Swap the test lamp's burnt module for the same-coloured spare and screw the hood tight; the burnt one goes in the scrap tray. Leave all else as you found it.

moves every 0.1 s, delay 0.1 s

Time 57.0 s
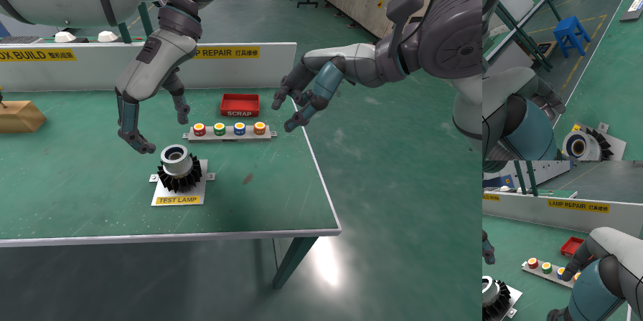C548 R521554340443581487477500597031t522523653i522594655m508554593e650570279 L461562332500600500562500578074t522489653i530395655m506395654e385492302

L504531498500512500500t500499500i500499500m500501500e506511508
L502529499500513500500t500501500i500501500m500499500e503513507
L500524500501512500500t500499500i500502500m500502500e504511506
L500517500501511500500i500501500m500501500e503503503
L500511500500509500500t500491500i500504500m500503500e504495501
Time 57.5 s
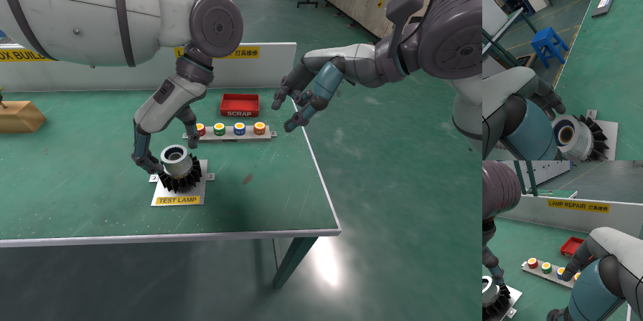C548 R521554340443581487477500597031t522523653i522594655m508554593e650570279 L462577332500600500577500564069t522486653i530397655m506397655e388497306

L501505500500506500500t500498500i500503500
L501502500t500497500i500506500m500506500
Lt500496500i500507500m500508500
L499500500t500492500i500510500m500510500
Lt500490500i500499500m500510500
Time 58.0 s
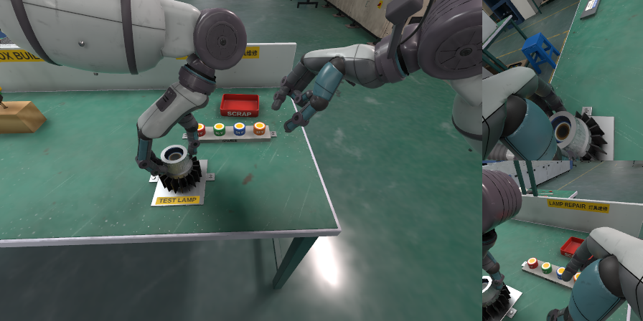C548 R521554340443581487477500597031t522523653i522594655m508554593e650570279 L462579332500600500582500558055t522479653i530403655m506405655e389496306

Lt500496499i500504499m500501499
Lt501483497i500513498m500504498
Lt502471493i500522496m500509497
L500500500500498500500t503468491i500523495m500511497
L500500500500492500500t503466491i499525495m500513497
L500499500500484500500
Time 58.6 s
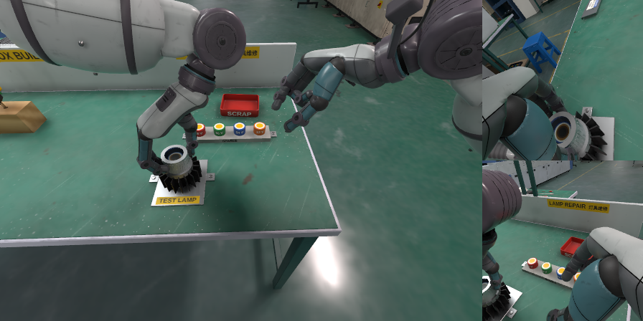C548 R521554340443581487477500597031t522523653i522594655m508554593e650570279 L462579332500600500580500560049t521475653i531405654m506408654e389496306

L500499500500473499500e494503497
L501500499500464499500t506465490e490501494
L501500499500455500500
L501500500500449500500e478506487
L500500500500447499500e472503481
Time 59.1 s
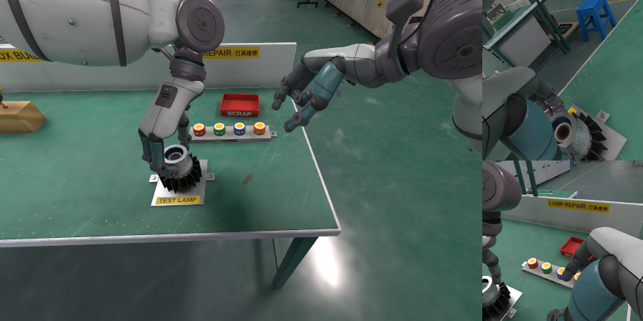C548 R521554340443581487477500597031t522523653i522594655m508554593e650570279 L462579332499600500532500595048t523476653i530406655m505409654e385497304

L500500499500447498500e467501475
L500500499500446498500
L500500499500446499500t501467491i499523495m501510497
L500500499500446499500t500471493i499520496m501508498
L500500499500447499500t500474494i499518496m501507498e458514459
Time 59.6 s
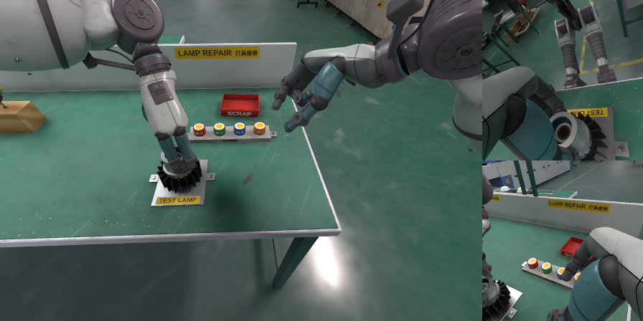C548 R521554340442581487477500597031t522523653i522594655m508554593e650570279 L462579332499600500440499580048t523477653i530406655m505410654e368500291

L500500499501447499500t499475495i499517497
L501500500501447499500t500476495i499515497m501506498e466499455
L501499500501452498500t500477495e476488460
L501499500501458498500
L501499500501462499500t501473494i499516497e491476472
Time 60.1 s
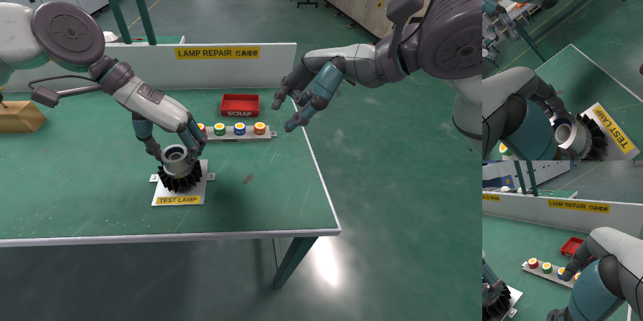C548 R521554340443581487477500597031t522523653i522594655m508554593e650570279 L462579332499600499400499501049t522478653i530407654m506410654e351500271

L502499500501467499500t501471494i499517497m500507498
L502499500501472500500t502470493i499518496
L501499500501474500500e500485489
L501499501501475500500t503471493m501507498e497497492
L501499500501474500500i499517497e494508495
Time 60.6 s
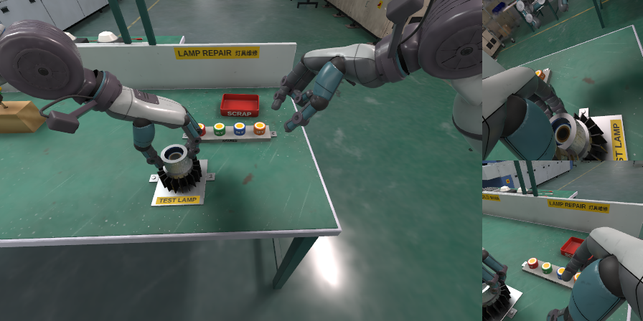C548 R521554340443581486477500597031t522523653i522594655m508554593e650570279 L462579331500600499415499447049t520478653i530408654m505410654e349489261

L501500501501473500500e494516500
L501499501501473500500e494521503
L501499501501472501500e496526509
L501499501501466501500e499532517
L501499501501461501500e504534526
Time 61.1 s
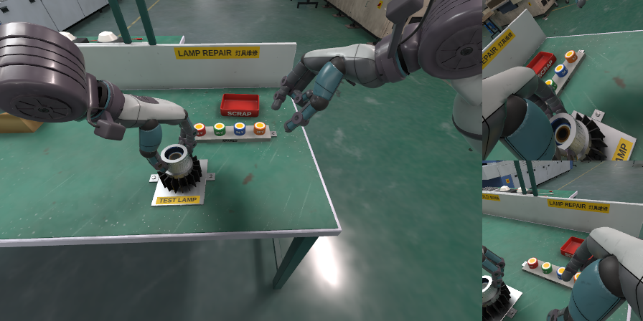C548 R521554340443581487477500597031t522523653i522594655m508554593e650570279 L462579331500600499450499413049t520478653i530407655m506410654e346497261

L501499501501457500500e515522535
L501499501501453501500t505472494
L501499501500450501500
L502499501500448502500e548485556
L502499501499447502500e554486555
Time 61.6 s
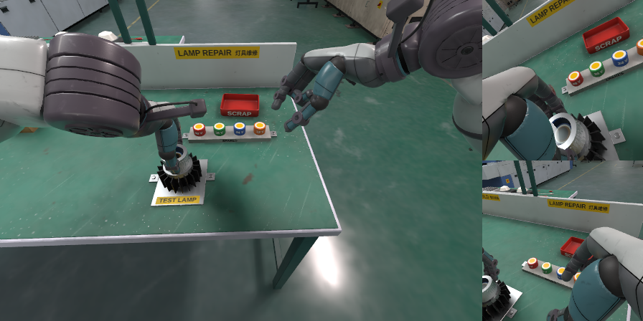C548 R521554339443581487477500597031t522523653i522594655m508554593e650570279 L462579331502600500530499405049t521478653i530407655m506409654e355505279

L502500501499446502500e556477548
L502500501499449502500e556466537
R501500500 L502499501499455502500e548466526
L502499501499466502500t503484497i500509498m500504499
L502499501499483501500t500499500i500501500m500501500
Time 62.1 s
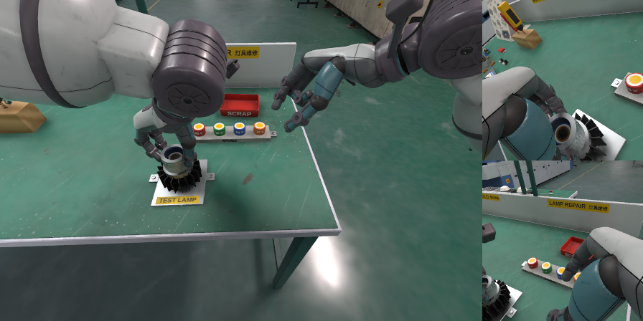C548 R521554340443581487477500597031t522523653i522594655m508554593e650570279 L462579331501600501593499462049t520477653i530406655m505409654e379492299

L501500501499495501500t500501500i500501500m500501500
Lt501502500i500501500m501501500
Lt501501500i500501500m501500500
Lt501501500i500499500m500499500
Lt500504500i500496500m500496500
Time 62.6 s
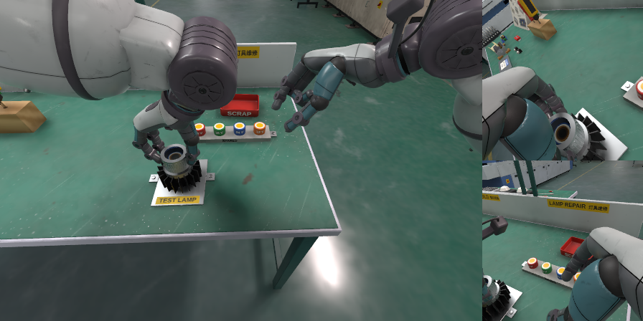C548 R521554339443581487477500597031t522523653i522594655m508554593e650570279 L462579332500600501596500471054t520479653i530404655m506406655e383492301

L501500500499502500500t501507500i500493499m500492499
L500499500499515500500t501505500m500492499
L499499500500530501500i500498500m500496500e482495485
L499499499501544500500
L500499499501551500500e459503466
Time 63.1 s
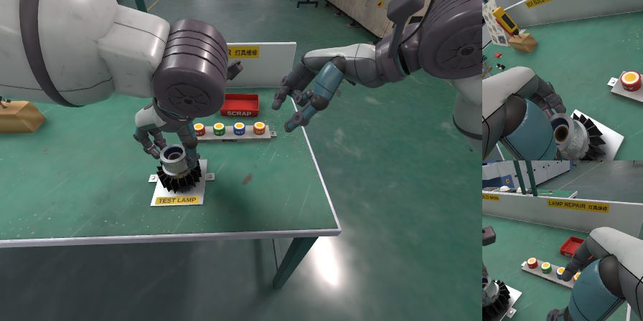C548 R521554339442581486477500597031t522523653i522594655m508554593e650570279 L462579332500600500584500446067t521485653i530398654m505398654e380491298

L499500500501555500500i500501500m500501500e449509456
L499499500501556500500
L498500499500553500500e448518447
L498499499500550499500
L499499500501546499500e463517454
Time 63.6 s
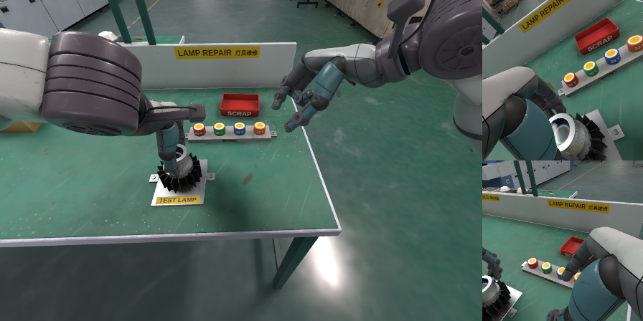C548 R521554339442581487477500597031t522523653i522594655m508554593e650570279 L462579331499600499504499400066t521485653i530399654m505399654e357496277

L499500501501542499500
L499500501500539499500
L499500501499536499500e488508481
L499500501500533499500
L500500501500532499500
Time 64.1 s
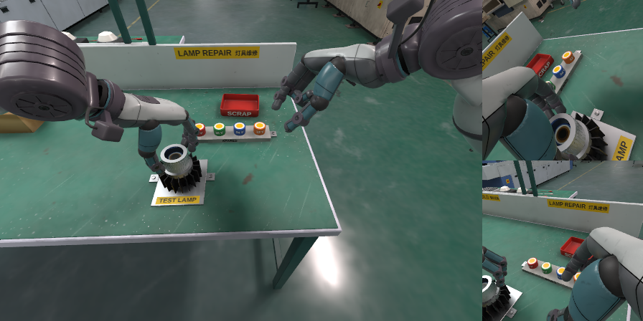C548 R521554340443581487477500597031t522523653i522594655m508554593e650570279 L462578331499600500437499422066t521485653i530399654m505399654e345502261

L500500501500532499500e495520500
L499500501499533499500e496533506
L499501500499533499500e498539511
L499501500499534499500
L500500500499537500500
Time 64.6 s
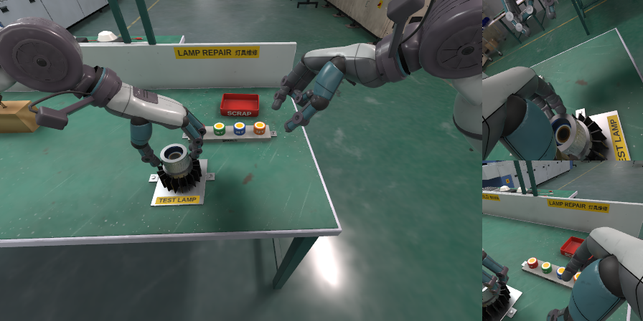C548 R521554339443581487477500597031t522523653i522594655m508554593e650570279 L462578331500600501405500470066t521485653i530399654m505399654e343513262

L500501500499541501500
L501501501499546501500
L501501501499551500500e527509542
L501500500499554500500
L501500500499556501500e539502548
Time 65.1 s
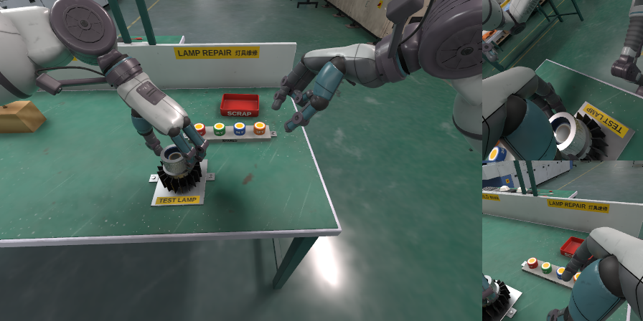C548 R521554339443581487477500597031t522523653i522594655m508554593e650570279 L462579331501600501412500547066t521485653i530399654m505399654e351521277

L501500500499556502500
L501500500500556502500e542492542
L501500500500556502500e541487537
L501499500500556502500e540480532
L502500500500556502500e539459525
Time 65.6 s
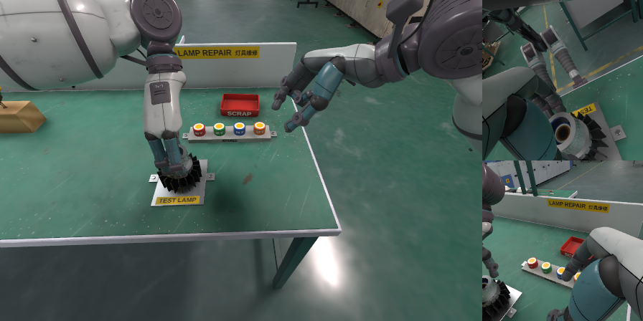C548 R521554340443581486477500597031t522523653i522594655m508554593e650570279 L462579331502600501492500600066t521485653i530399654m505399654e370520298

L501499500500556502500e541439518
L501498500501554502500e537437510
L500498500501548502500e527456505
L499499499500537502500t500497500i500503500m500503500
L499500500500520502500t500493500i500506500m500506500
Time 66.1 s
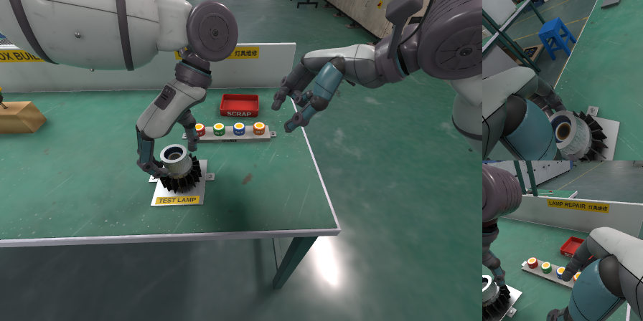C548 R521554340443581486477500597031t522523653i522594655m508554593e649570279 L462579332501600500575499567066t521485653i530399654m505399654e387497306

Lt500490500i500509500m500509500
Lt500490500i500506500m500510500
L500499500500500500500t501495500m500501500
Lt502483497i500512498m501503499
Lt502470493i500520496m501507497
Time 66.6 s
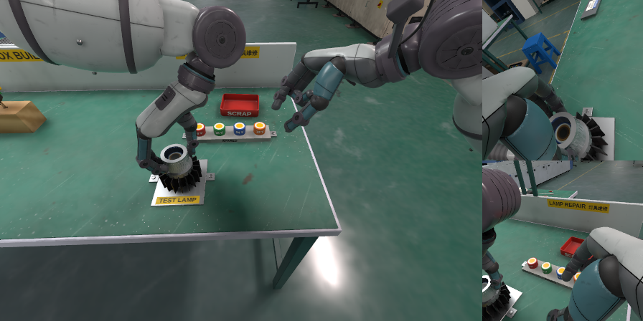C548 R521554340443581487477500597031t522523653i522594655m508554593e650570279 L462579331500600500582500558052t522478653i530405655m505406655e388496306

L500500500500494500500t502468492i499522495m501509497e500497499
L500499500500479500500t503466491i499525494m500512497
L500499500500464500500i499526494m500512497e493501496
L499499500500453500500
L499499499500447500500i499525494e479503487
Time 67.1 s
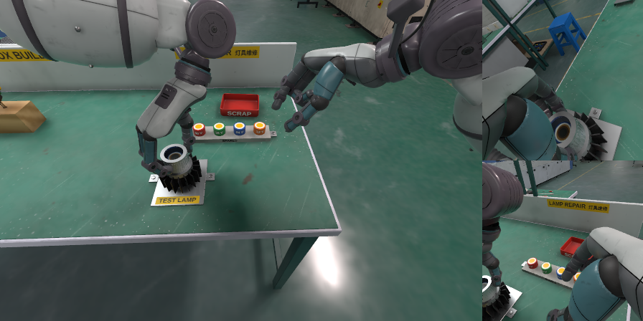C548 R521554339443581487477500597031t522523653i522594655m508554593e650570279 L462579331500600500556500583049t521476653i530406654m505408654e387496305

L499499499500445499500t503468492i499524495m501510498
L500499499500445499500t503469492i499522495m501509498e466505476
L500499499499445498500t503470493i499521496e464501471
L500499499500444498500t503472493i499520496m500508498e459508466
L500499499500444499500t503472494i499519496m500507498
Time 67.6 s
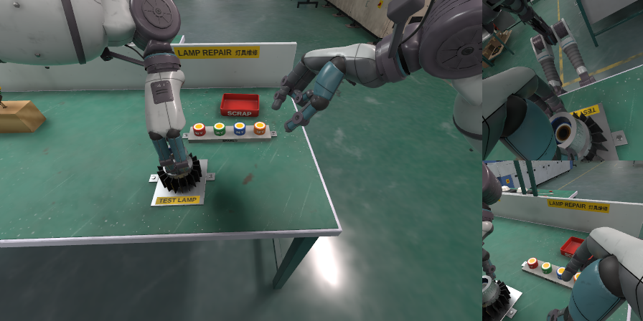C548 R521554339442581486477500597031t522523653i522594655m508554593e650570279 L462578332499600500461499592049t521477653i530406655m506409654e373498295

L500499499500445499500t502473494
L500499499500445498500t502474494i499518496e461501454
L500499499501446498500
L501499498501450499500e475487458
L501499499501455499500t502472493i500519496e484478464
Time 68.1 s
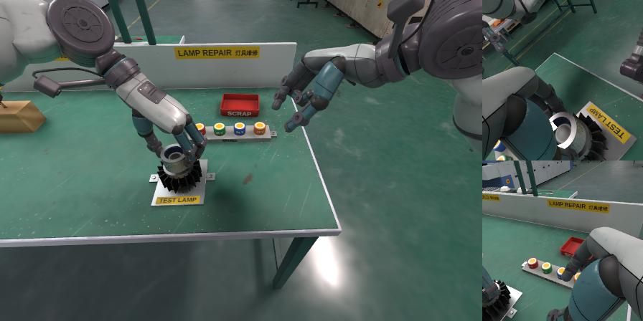C548 R521554340442581487477500597031t522523653i522594655m508554593e650570279 L462579332499600499402499519049t521477653i530407654m505409654e354500275

L501499499501462499500t503471493
L501499499501470499500e497475479
L502499499501474499500t504469493i499520496m501507498
L502499499501475499500
L502499499501476500500e505476490
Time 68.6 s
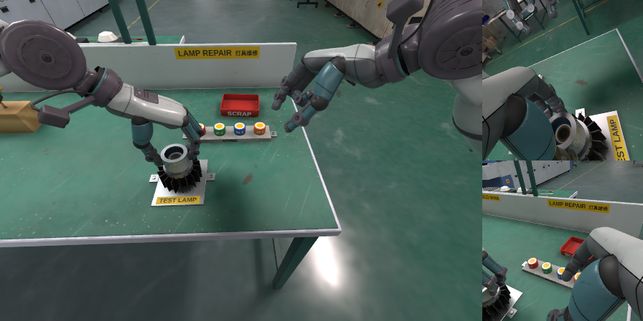C548 R521554340443581486477500597031t522523653i522594655m508554593e650570279 L462579332500600499409500459049t520478653i530407654m505409654e351487262

L502499499501477501500t504470493i499519496e502489494
L502499499501477501500e497502497
L502499499501477500500e494511499
L502499499501476500500t505471493i499518496e493519503
L502499499501472500500e493528508
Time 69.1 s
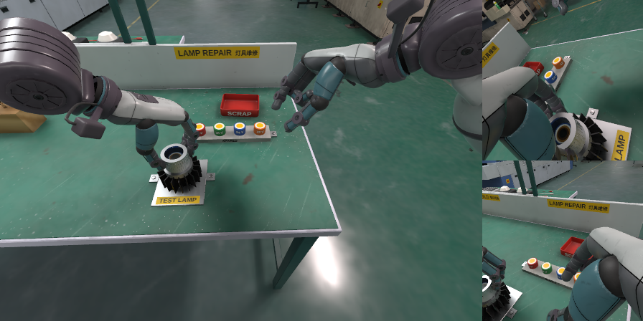C548 R521554340443581486477500597031t522523653i522594655m508554593e650570279 L462578331500600499434499425049t520477653i530407655m505409654e351484259

L502499500501466500500e495534516
L501499500501461500500e502534525
L501499500501457501500e511533537
L502499500501453501500
L502499500501449501500
